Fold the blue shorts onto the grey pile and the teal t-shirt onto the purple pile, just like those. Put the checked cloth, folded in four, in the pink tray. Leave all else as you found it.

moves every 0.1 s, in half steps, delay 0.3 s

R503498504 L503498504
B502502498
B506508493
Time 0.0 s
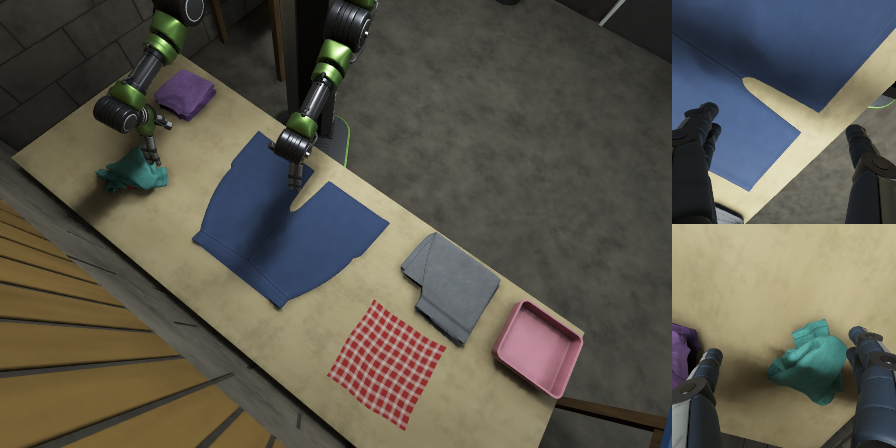C568 R374740406500600500489500401126t500425646i512574647m488574647e409656462 L488736386500600500511500599126t500575645i512426647m488426647e519652444

B512516486
R505496498 B518523479
B524530472
B530537466
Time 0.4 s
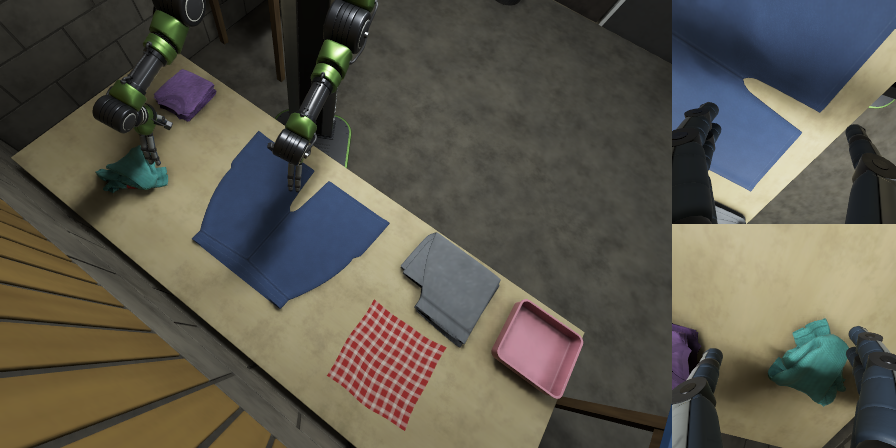C568 R374740406501600500487500401126t500425646i512574647m488574647e411656461 L487736384500600500513500599126t500575645i512426647m488426647e520652440

B534542461
B538546457
B541550453
B544552451
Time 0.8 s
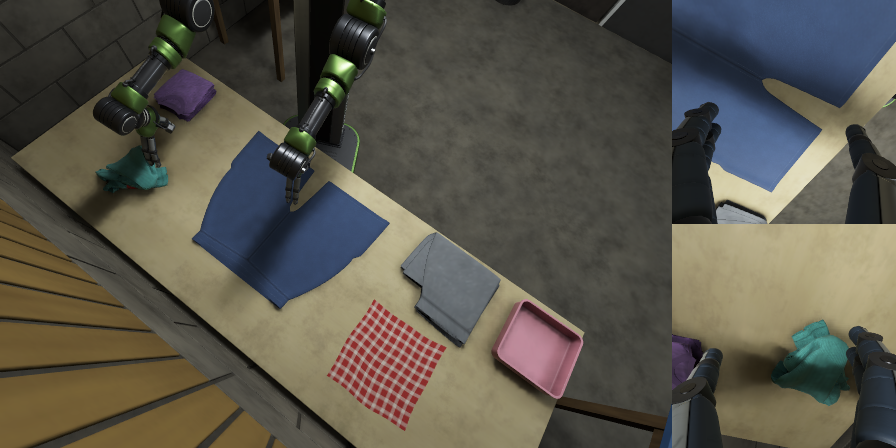C568 R376740404500600500478500403126t500425646i512574647m488574647e418656455 L487736371500600500523500597126t500575645i512426647m488426647e525651424

B545553449
B545554449
B544554450
B542551452
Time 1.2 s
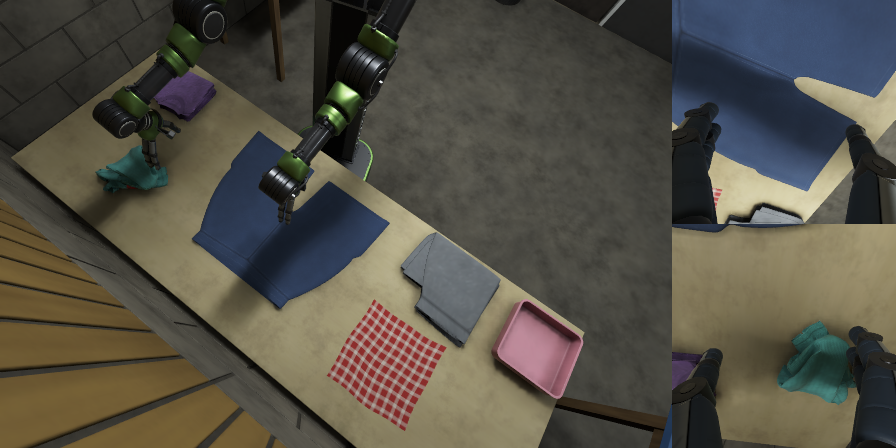C568 R379739401500600500464500407126t500425646i512574647m488574647e427656445 L484736352500600500536500593126t500575645i512426647m488426647e529651399

B540548455
B536544458
B532540463
B527534469
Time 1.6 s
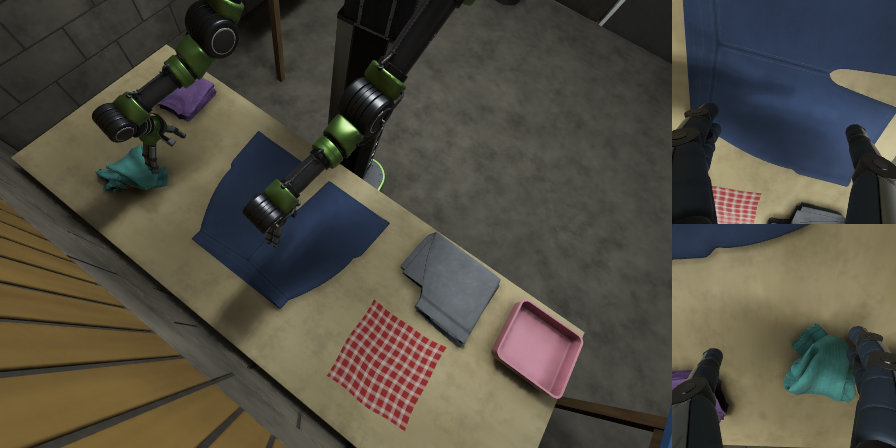C568 R381739397500600500451500413126t500425646i512574647m488574647e435656435 L478737334500600500549500587126t500575645i512426647m488426647e529652375

B522527475
B516520481
B509512488
hold
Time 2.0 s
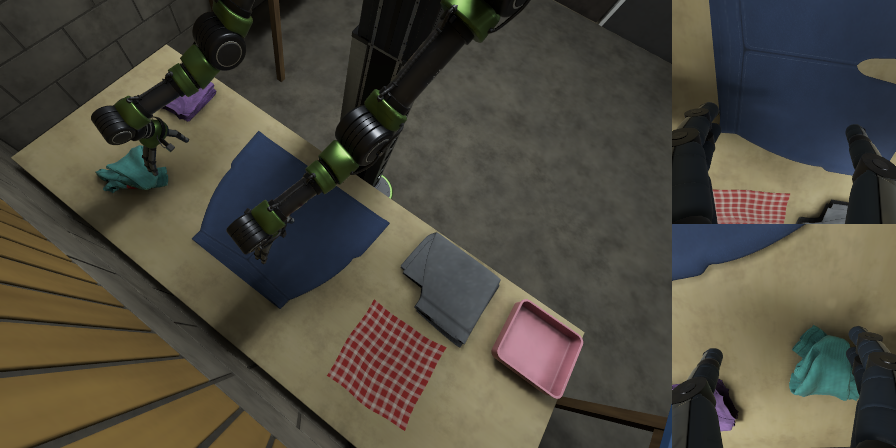C568 R382740394500600500443500418126t500425646i512574647m488574647e440657427 L473737322500600501557499582126t500575645i512426647m488426647e528652358

hold
hold
hold
hold
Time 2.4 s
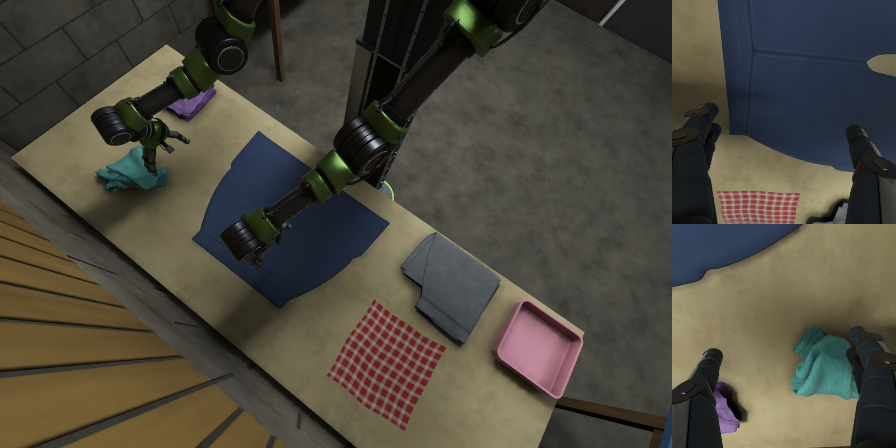C568 R382740394500600500441500419126t500425646i512574647m488574647e441657426 L471736320500600500559500581126t500575645i512426647m488426647e527652355

hold
hold
hold
hold
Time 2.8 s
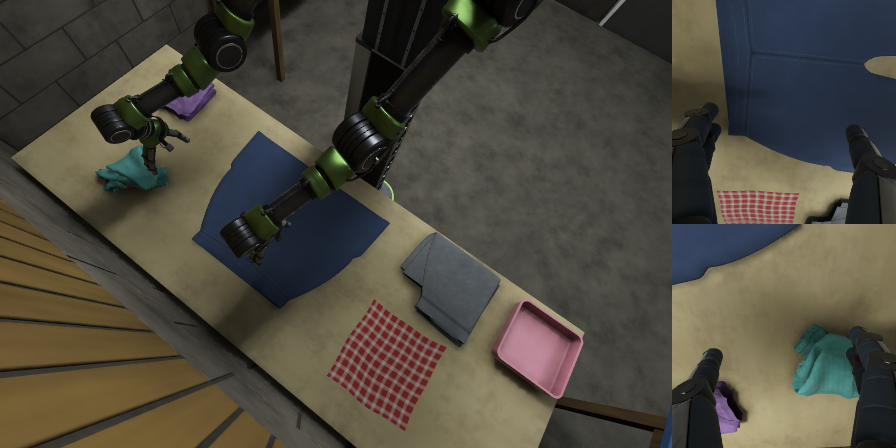C568 R382740394500600500441500419126t500425646i512574647m488574647e441656425 L471737321500600500559500581126t500575645i512426647m488426647e527652355

R504498502499500502500t500501500i500499500m500499500 L504496502t500499500i500501500m500501500
R509500500495502506500t500509500i500491500m500491500 L504496495497494501500t500491500i500509500m500509500
R520502496490504513500t500512500i500488500m500488500 L505496485495486502500t500488500i500512500m500512500
R531502495482506520500t500511500i500489500m500489500 L506496474492474503500t500489500i500511500m500511500
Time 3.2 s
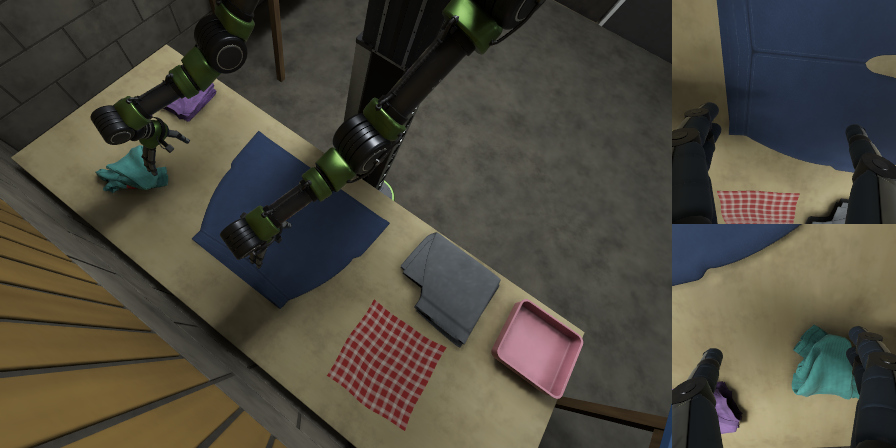C568 R382740394500600500441500419126t500425646i512574647m488574647e441656426 L471736321500600500559500581126t500575645i512426647m488426647e527652355

R543500494476508526500t500510499i500490499m500490499 L505494467491466505500t500489500i500511500m500511500
R555500495475514526500t500511500i500489500m500489500 L505494467491464505500t500489500i500511500m500511500
R565500498477522520500t500511500i500489500m500489500 L506494469491466505500t500489500i500511500m500511500
R576500498481530511500t500512500i500488500m500488500 L506494474494472504500t500489500i500511500m500511500
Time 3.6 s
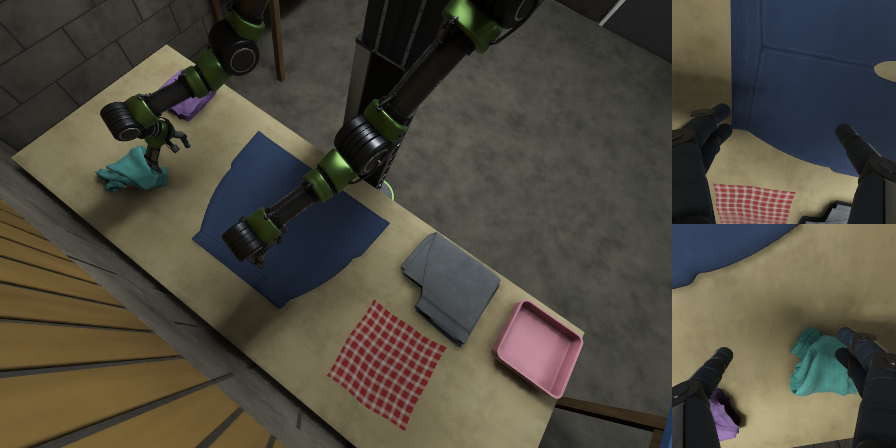C568 R385740393492599493439489421106t500438646i512561647m488561647e447662429 L471736317500600497551503586107t500563646i512439647m488439647e528652354

R585500498485538504500t500511500i500489500m500489500 L505494476494476504500t500489500i500511500m500511500
R591502499486542498500t500511500i500489500m500489500 L504496478495478502500t500489500i500511500m500511500
R593502500486542496500t500511500i500488500m500488500 L503496479496478503500t500489500i500511500m500511500
R593502500487542494500t500512500i500489500m500489500 L505494480496478503500t500489500i500512500m500512500
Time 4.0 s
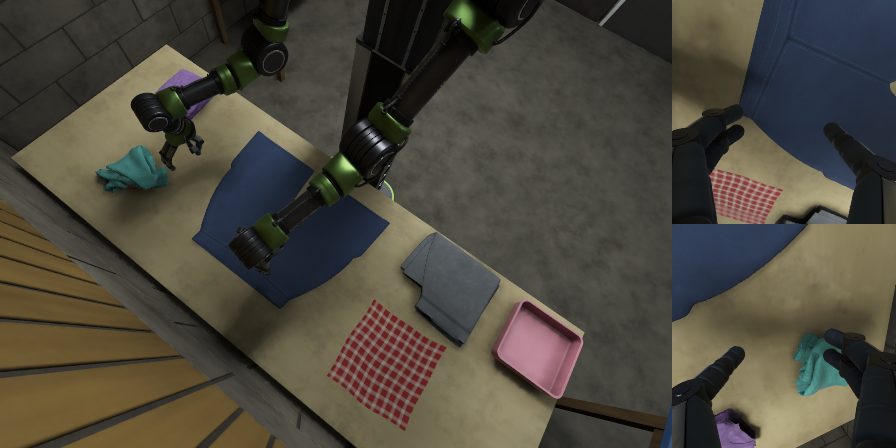C568 R398740392478596482429472436075t500453646i512545647m488545647e468673442 L472735311498600492531509595076t500547646i512454647m488454647e531653353

R596500499487542494500t500506499i500495499m500495499 L505494480496478503500t500496499i500503499m500503499
R602500499491542491500t500502500i500497500m500497500 L504494482497478501500t500488497i500510498m500510498
R612500502495538487500t500506499i500496499m500496499 L504494482497476501500t500497499i500502499m500502499
R620502503497536483500t500514497i500490498m500490498 L504494482497476501500t500489498i500509499m500509499
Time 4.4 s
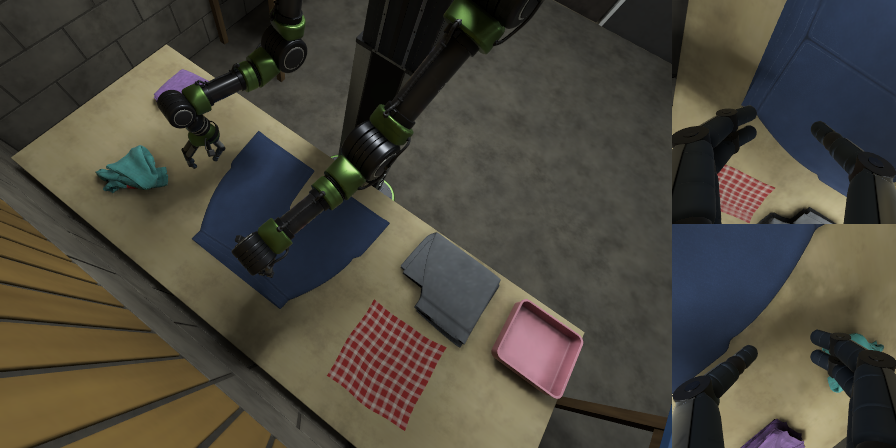C568 R414741392475595481414470459050t500466646i512533647m488533647e480676450 L472735307498599489518511598052t500535646i512466647m488466647e533654352

R626502504500534480500t500504500i500497500m500497500 L507494481497476501500t500502501i500500501m500500501
R631502504501532478500t500496501i500501501m500501501 L507494481499476502500i500499501m500499501
R631502504501532478500i500504501m500504501 L507494481498476504500
R629502503501532478500 L507494481498476504500
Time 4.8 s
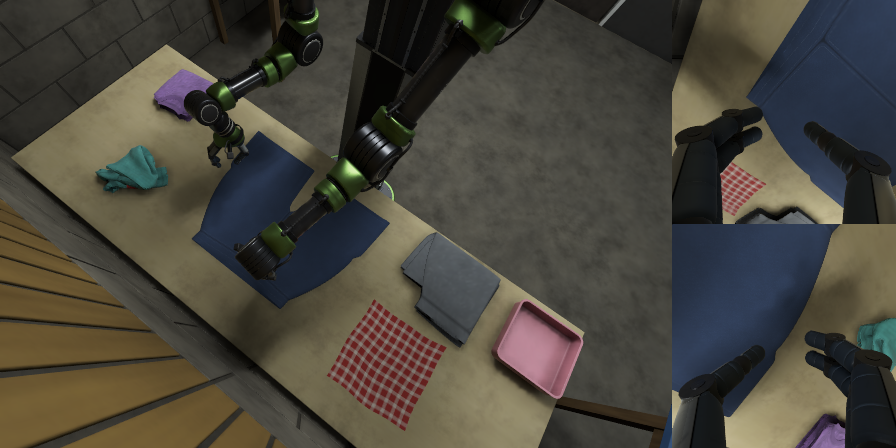C568 R432741392478596484406475478036t500474644i512528645m488528645e488677456 L472734304500599488505512599039t500528644i512472646m488472646e533653351

R630500501500532480500 L506494483499476502500
R630500493501532485500 L506492483499476502500
R630500486501530487500 L506492483499476502500
R628500481501530489500 L508492484499476502500
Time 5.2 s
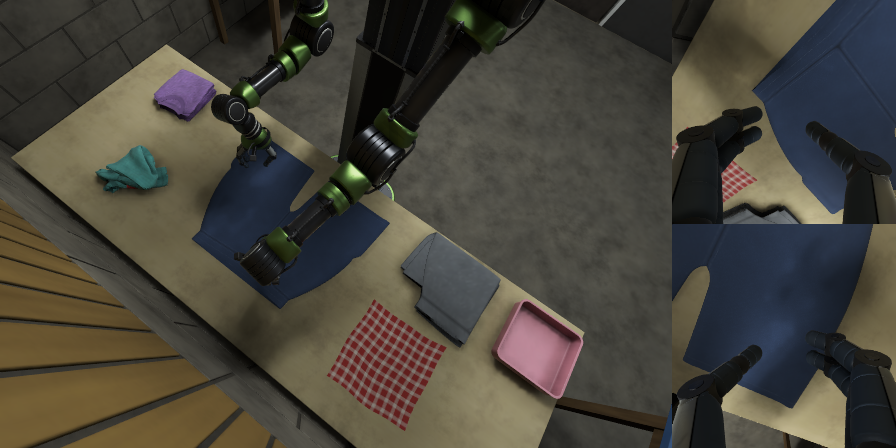C568 R458742392489599489401489500046t500468646i512531646m488531646e497676468 L473733300500599487488513598045t500532645i512470647m488470647e535654349

R629500479500530491500 L507492486501476503500
R630500477501532494500 L507494486502476501500
R630500477501530494500 L507494486502476501500
R628498472502530492500 L507492486502476501500
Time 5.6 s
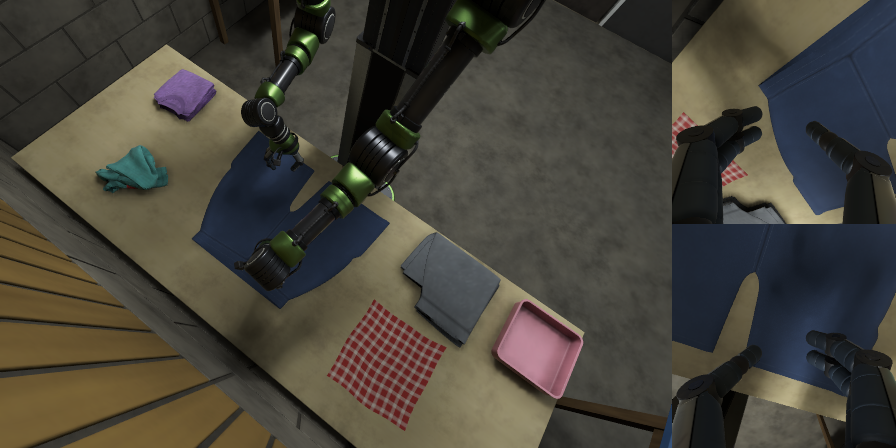C568 R481742389493599492402494519046t500468646i512531646m488531646e497674478 L474732297501599487474513596045t500532645i512469647m488470647e536654348

R626496467502528492500 L507492486501476503500
R623494459503524493500 L508490484503474504500
R624494452503522495500 L508490484503472504500
R622492447503522495500 L508490484503472504500
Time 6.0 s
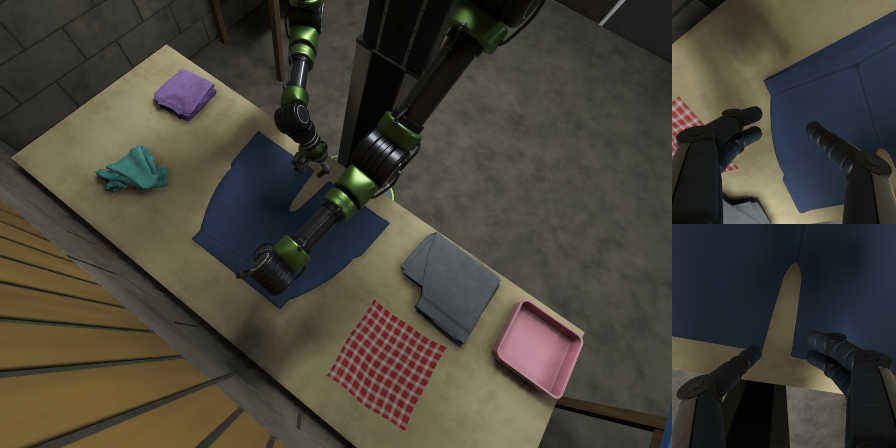C568 R503741385495600496407497537046t500468646i512531646m488531646e489674479 L475731294503599489460511591045t500532645i512469647m488469647e538654347

R623492445503522495500 L507490486505472503500
R619490444503520495500 L507490486505472503500
R617488440503516495500 L508488484505472503500
R613484434500512496500 L507490486505472504500
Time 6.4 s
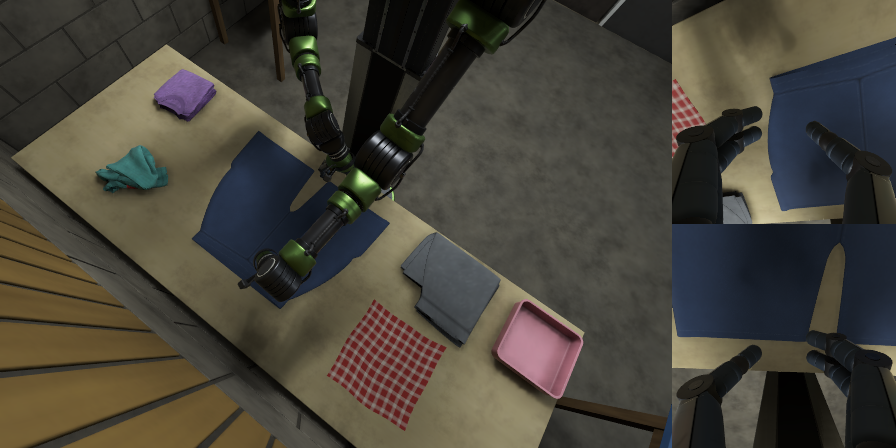C568 R525740376497600499413498549046t500468646i512531646m488531646e486676468 L476730291503600491445509583045t500532645i512469647m488469647e539654346

R609480428499508497500 L507488486505472504500
R606478426498506499500 L506488487507472503500
R602478429500506500500 L506488487507472503500
R586482439 L505490489505476503500
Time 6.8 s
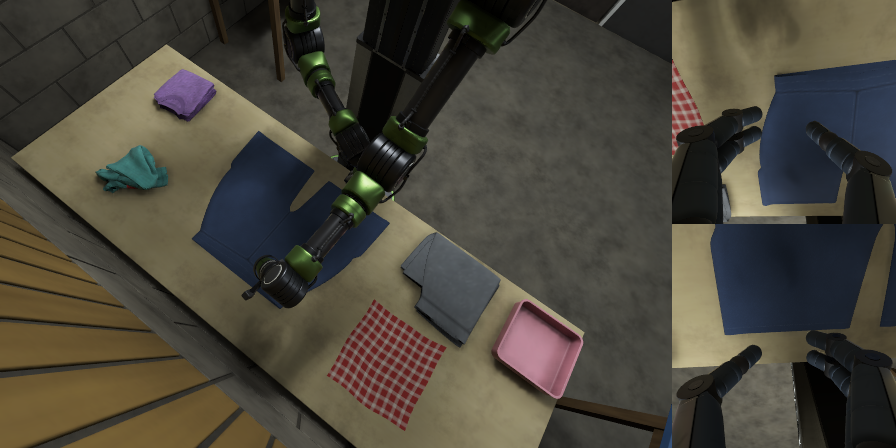C568 R545738365500600500417499556046t500468646i512531646m488531646e492676452 L477728288502600495431505572045t500532645i512469647m488469647e541655345

R566486454 L505492494504482502500
R539490474498502499500 L504494497502490501500
hold
L498496504
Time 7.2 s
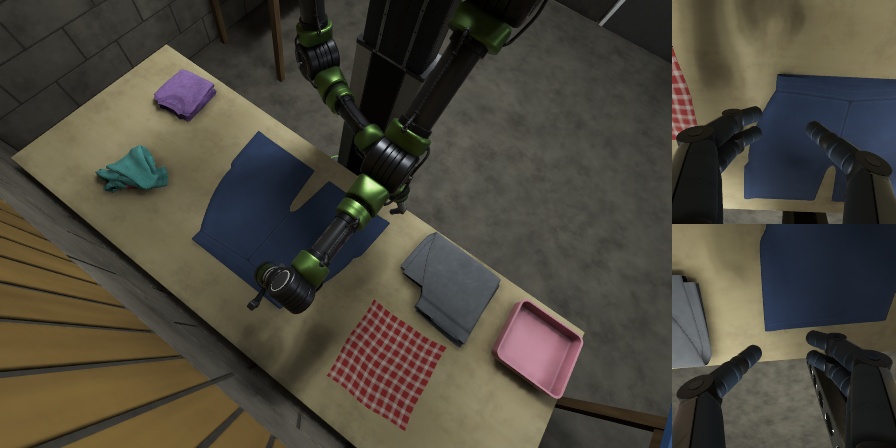C568 R561735353499600501419499559046t500468646i512531646m488531646e502673437 L478726286501600500421501561045t500532645i512469647m488469647e542655344

hold
hold
hold
hold
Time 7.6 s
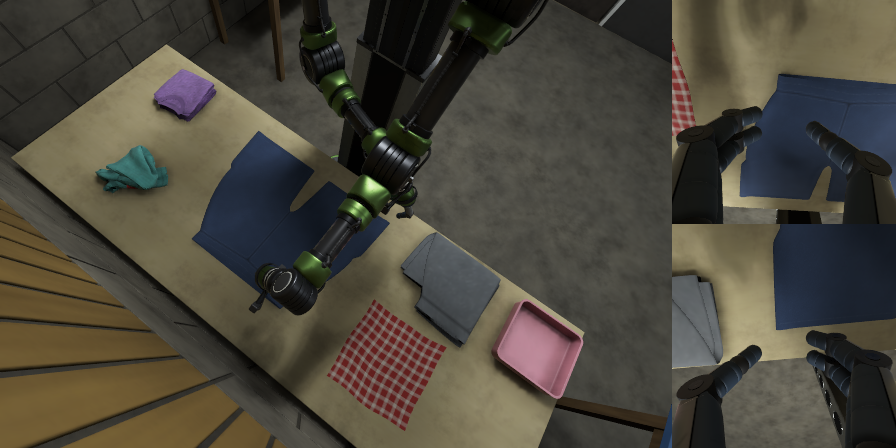C568 R563735351499600500419499559046t500468646i512531646m488531646e504673435 L478726286501600500420500559045t500532645i512469647m488469647e543655344

hold
R500500504 L500496504
hold
hold
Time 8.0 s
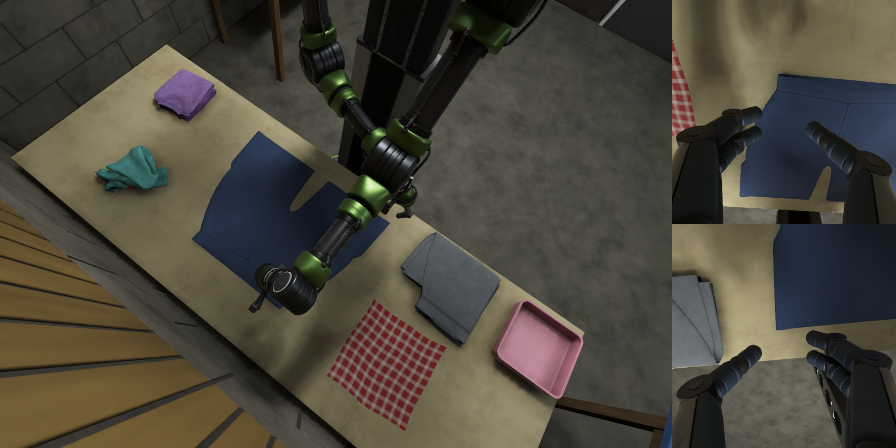C568 R563735351500600500419499559046t500468646i512531646m488531646e504673435 L478726285500600500420500559045t500532645i512469647m488469647e543655344

hold
L501498503
hold
R499502502 L501502503
R501512503e500514500 L500512504e499512497
R501528503e500530500 L500528504e499530497
R500544504e500546500 L500544504e499544497
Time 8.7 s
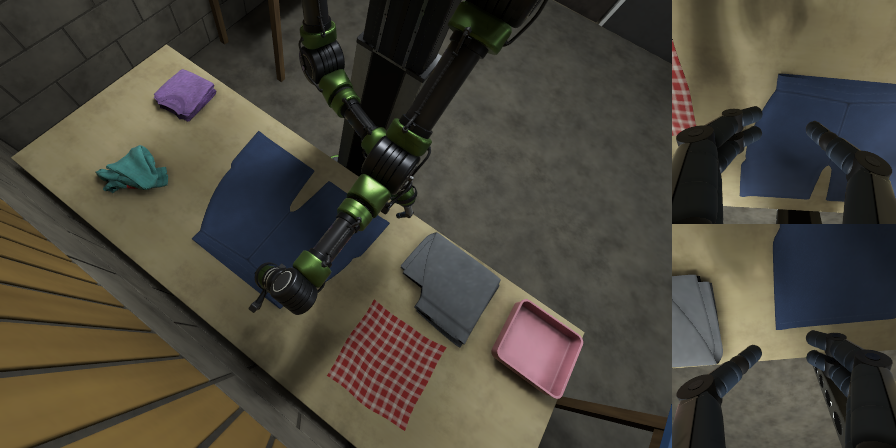C568 R563735352500600500419499559046t500468646i512531646m488531646e503673435 L478726286500600500420500559045t500532645i512469647m488469647e543655344

R499558502e501550498 L499556502e497546496
R499560502e499550497 L499558502e498546495
R499556502e501550498 L499554502e497548496
R499550502e500552500 L501552503e499550497
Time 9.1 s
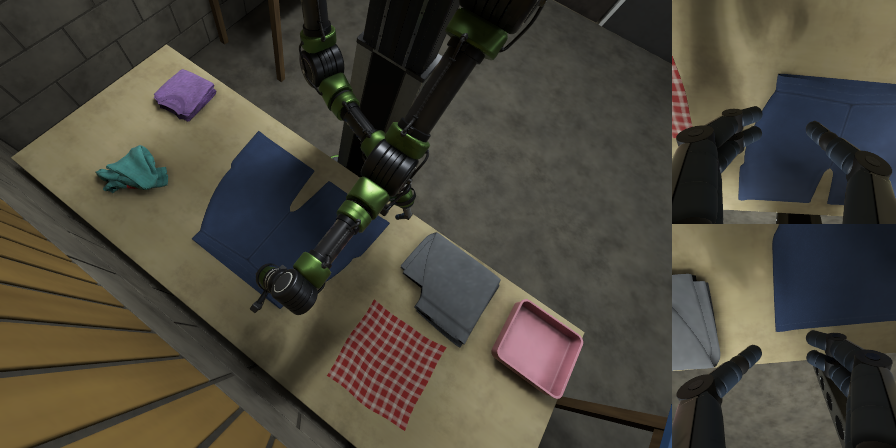C568 R563741352500600500419500559046t500468646i512531646m488531646e503679435 L478732286501600500420500559045t500532645i512469647m488469647e543661344

R500552504e500552500 L501550503e499550497
R500550504e500552500 L501550503e499550497
R501550503e500552500 L499550502e499550497
R499550502e499552497 L499550502e499552497
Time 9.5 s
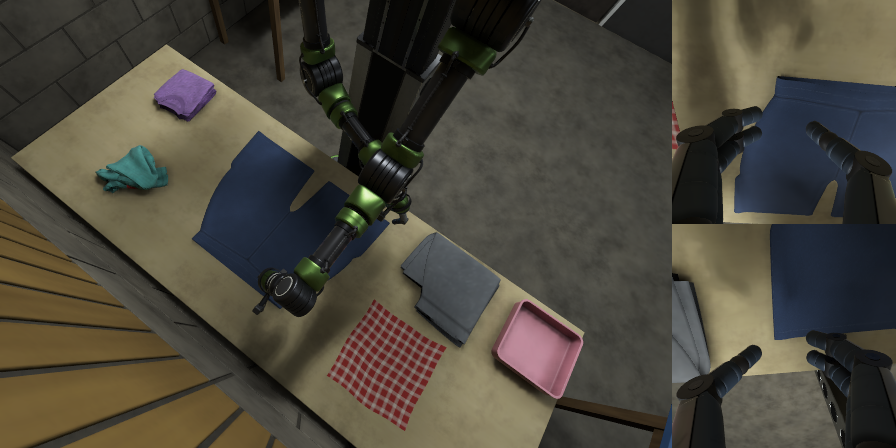C568 R563751352500600500419499559046t500468646i512531646m488531646e504688435 L478742286500600500420500559045t500532645i512469647m488469647e543670344

R499546502e498552499 L499544502e500552500
R499534502e498548499 L500532504e502548501
L500516504
hold
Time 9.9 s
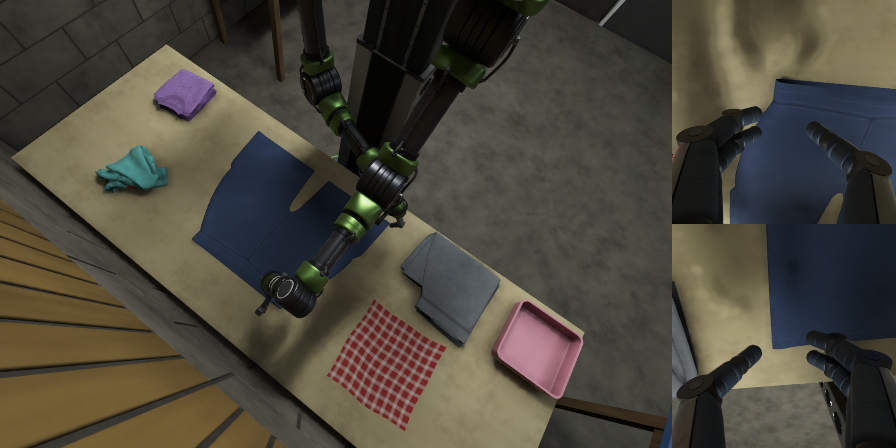C568 R563760352500600500419499559046t500468646i512531646m488531646e504698435 L478751286500600500420500559045t500532645i512469647m488469647e543680344

hold
hold
hold
hold
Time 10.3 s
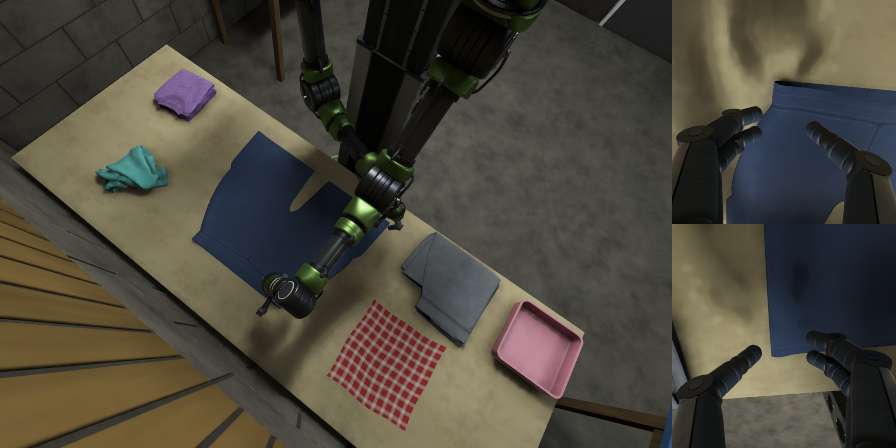C568 R563763352500600500419500559046t500468646i512531646m488531646e503702435 L478754286500600500420500559045t500532645i512469647m488469647e543684344

R499504502 L499502502
R499512502e500514500 L499512502e499512497
R499518502e500522500 L501518503e499520497
R501516503e500522500 L501516503e500520500
hold
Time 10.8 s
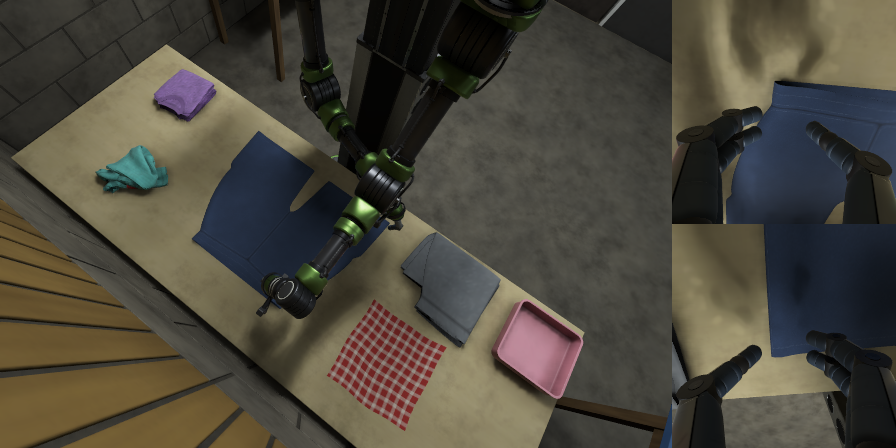C568 R563764352500600500419500559046t500468646i512531646m488531646e503702435 L478755286500600500420500559045t500532645i512469647m488469647e543684344

R501502503
hold
hold
R498502504 L498508504
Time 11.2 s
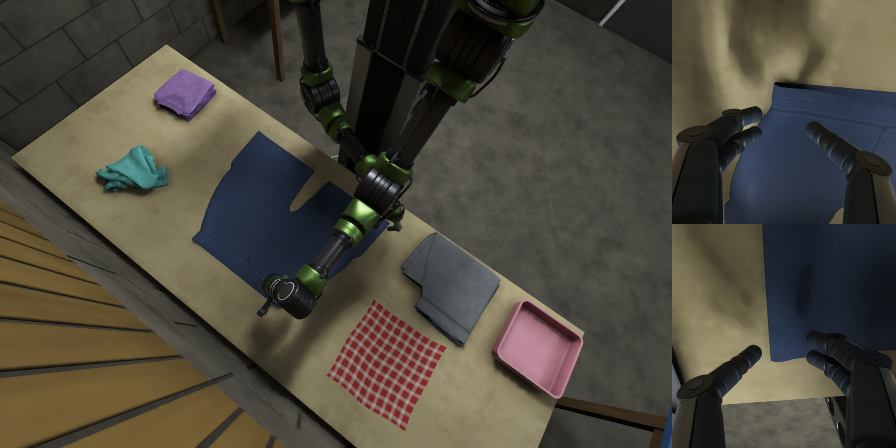C568 R563766352500600500419499559046t500468646i512531646m488531646e503705435 L478757286500600500420500559045t500532645i512469647m488469647e543687344

R496504505 L498518504
R493510506 L496534505500498500500
R491512505 L493544506
R491514505 L493550506
R491516505499500497500 L493548506499500502500
R496518505 L496542505
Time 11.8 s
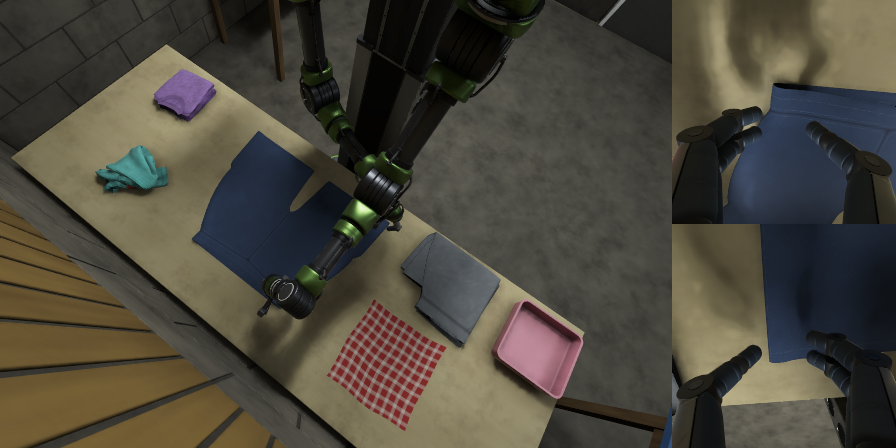C568 R562768352500600500419499559046t500468646i512531646m488531646e503705436 L478762286501600500419500559045t500532645i512469647m488469647e542685343

R498518504 L498532504
L499518502
hold
R499500502
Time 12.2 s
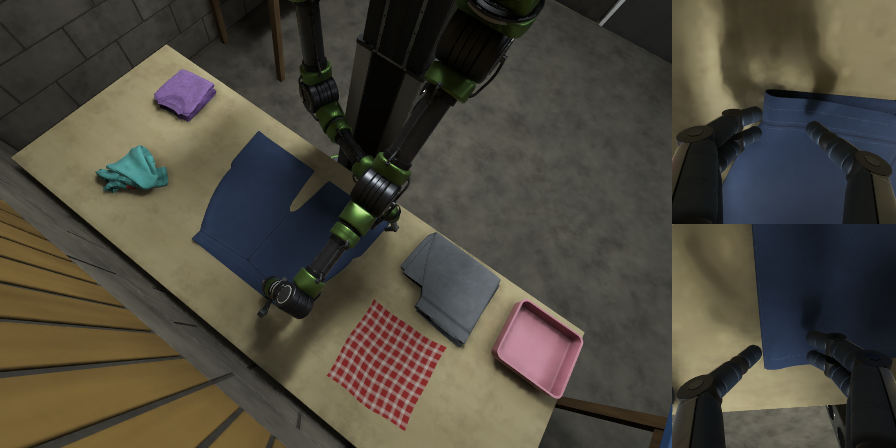C568 R561771352501600500419501559046t500468646i512531646m488531646e502705436 L477770286500600500419500559045t500532645i512469647m488469647e539682340

hold
hold
R499502502 L501500503
R499506502 L501504503
R501508503 L501506503
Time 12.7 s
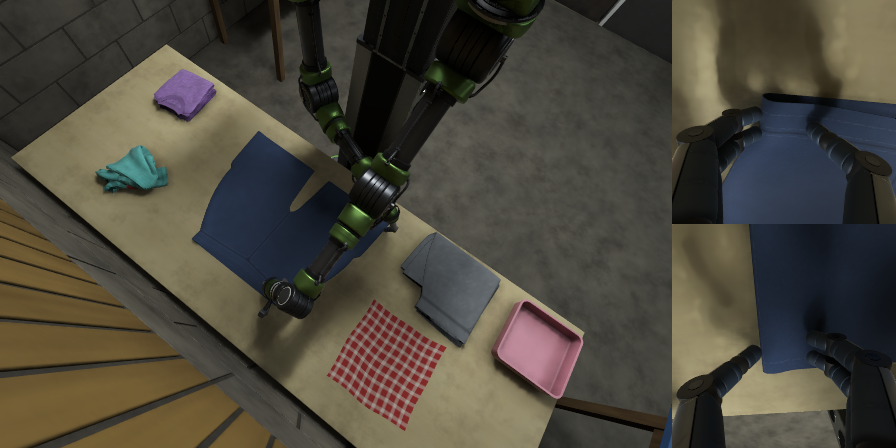C568 R561772352501600500419501559046t500468646i512531646m488531646e502705436 L477772286500600500419500559045t500532645i512469647m488469647e539681339

R501508503 L500506504
L500504504
R499502502
hold
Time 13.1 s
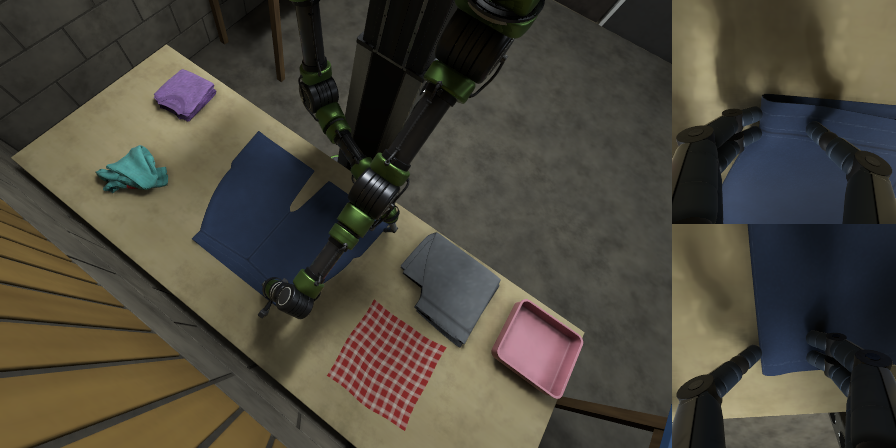C568 R561773352501600500419501559046t500468646i512531646m488531646e502705436 L477773286500600500419500559045t500532645i512469647m488469647e538680338

Lt500501501
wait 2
R499504502 L501504503
R499508502i500500501m500500501 L501508503
hold
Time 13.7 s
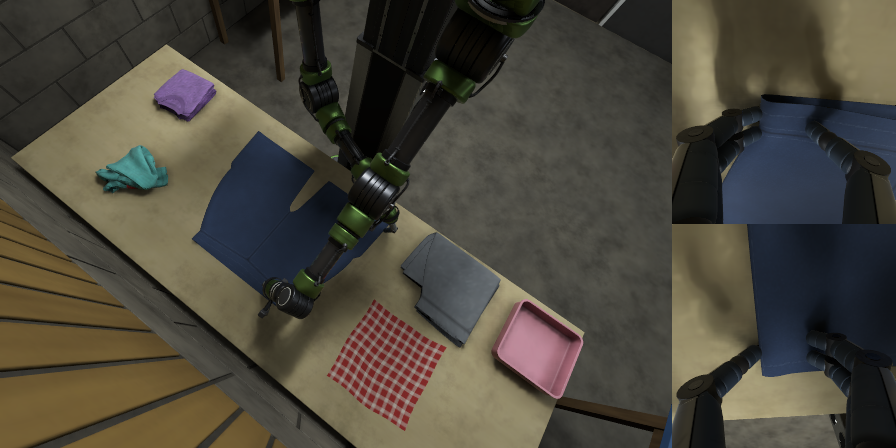C568 R561773352501600500419500559046t500468646i512531646m488531646e502705436 L476773286500600500419500559045t500531645i512469647m488469647e538680338

Lt500502501
Lt500503501
hold
hold
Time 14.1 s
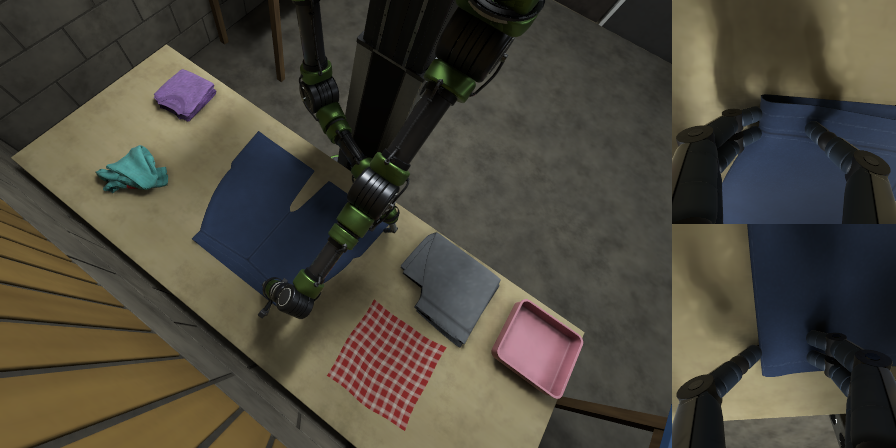C568 R561773352500600500419500559046t500468646i512531647m488531647e503705436 L476773286499600500419499559044t500531645i512469647m488469647e537678337

R498508504t500505500i500495500m500495500 L500506504t500496500i500505500m500505500
R496508505 L499506506
R495508506t500505500i500495500m500495500 L497508507t500495500i500505500m500505500
R495506506t500505500i500495500m500495500 L497506505t500496500i500505500m500505500
R496506505t500505500i500495500m500495500 L497506505t500496500i500505500m500505500
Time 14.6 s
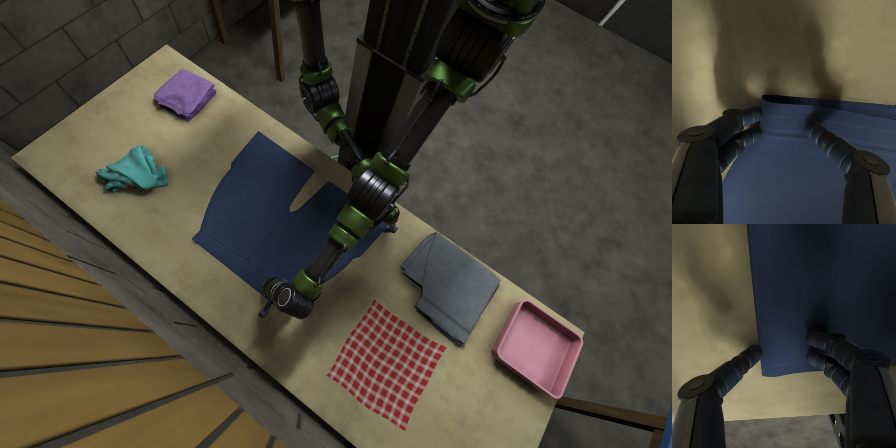C568 R561774353500600500419500559041t500471646i512529647m488529647e503705436 L476773287499600500419499559040t500529645i512472647m488472646e537678337

R496506505t500505500i500495500 L499506506t500496501i500505500m500505500
R495506506t500505500m500495500 L497506505i500505500m500505500
R495506506t500505500i500496500 L498506508t500496501i500505500m500505500
R495506506t500505500i500496500m500496500 L497508507t500496500i500505500m500505500
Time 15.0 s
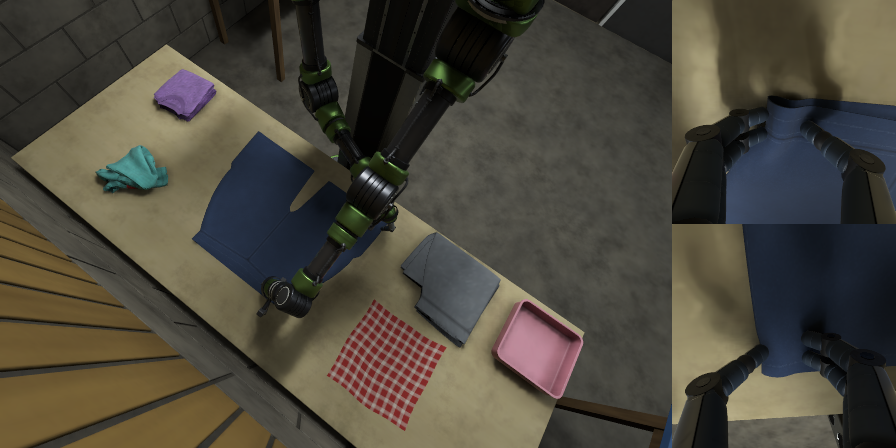C568 R560774353500600500419500559031t500477646i512525646m488525646e502705437 L475773287499600500419499559031t500525645i512477647m488477647e536678337

R495506506t500505500i500496501m500496501 Lt500495500i500505500m500505500
R495506506t500505500i500496501m500496501 L499508506t500496500i500505500m500505500
R495506506t500505500i500496501m500496501 L499506506t500499501i500505500m500505500
R495508506t500505500i500495500m500495500 L499506506t500502501i500506500m500506500
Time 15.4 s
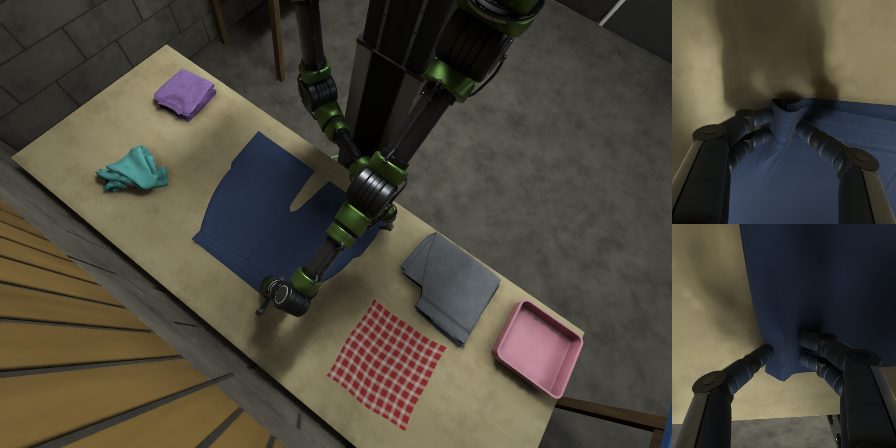C568 R559774354500600500419500559022t500482646i512521646m488521646e501705438 L474773288499600500419499559021t500520645i512482647m488481647e536678337

R495508506t500506500i500495500m500495500 L499506506i500506500m500506500
R495506506t500506500i500495500m500495500 L498506508i500506500m500506500
R495506506t500506499i500496500m500496500 L497506507i500506500m500506500
Rt500506499i500495500m500496500 Li500506499m500507499
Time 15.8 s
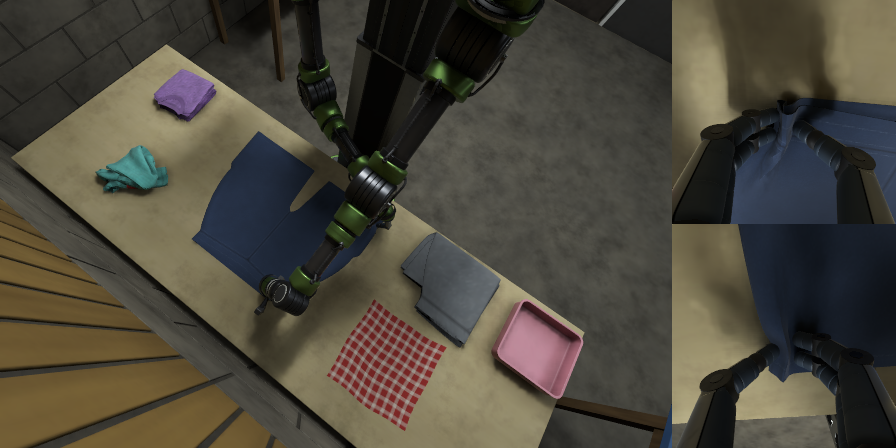C568 R558774354500600500419500559011t500488646i512516646m488516646e501706439 L473773288499600500419499559013t500518645i512488647m488486647e536678338

Rt500506499i500495500m500495500 Lt500504501i500507499m500507499
Rt500506500i500495500 Li500506499m500507499
Rt500501500i500499500m500495500 Li500506500
Rt500510495i500492497m500492497 Lm500506499
